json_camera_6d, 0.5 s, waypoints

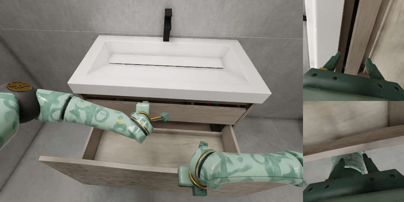R 137 287 491, 1 64 77, 100 5 -5, 55. L -26 50 631, 7 -15 99, -5 99 15, 75. Base. Head 0 50. Camera 1272, 0 -64 -77
{"right": {"position": [0.137, 0.287, 0.491], "rotation": [0.072, -0.765, 0.640, 0.997, 0.051, -0.052], "gripper": 0.055}, "left": {"position": [-0.026, 0.050, 0.631], "rotation": [0.996, 0.059, -0.061, -0.049, 0.987, 0.150], "gripper": 0.075}, "base": [0.000, 0.000, 0.000], "head": [0.001, 0.873]}

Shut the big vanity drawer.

{"right": {"position": [0.137, 0.287, 0.490], "rotation": [0.072, -0.766, 0.639, 0.997, 0.050, -0.051], "gripper": 0.055}, "left": {"position": [-0.117, 0.042, 0.561], "rotation": [0.997, 0.056, -0.055, -0.062, 0.992, -0.110], "gripper": 0.080}, "base": [0.000, 0.000, 0.000], "head": [-0.001, 0.873]}
